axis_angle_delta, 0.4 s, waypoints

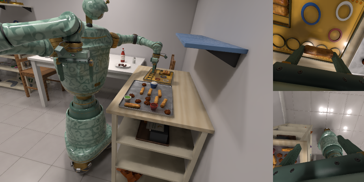R 362 -326 220, 0 0 -100, -82 -58 0, 110. L 402 477 75, -1 -1 -100, 24 -97 1, 81. Base. Camera 852 -699 460, -42 80 -44, 86 50 8

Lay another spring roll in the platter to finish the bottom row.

right position: 0.0 0.0 0.0
left position: 1.1 10.4 -0.2; rotation: 0.64 -0.27 -0.72 0.7; gripper: 7.8
base: 0.0 0.0 0.0
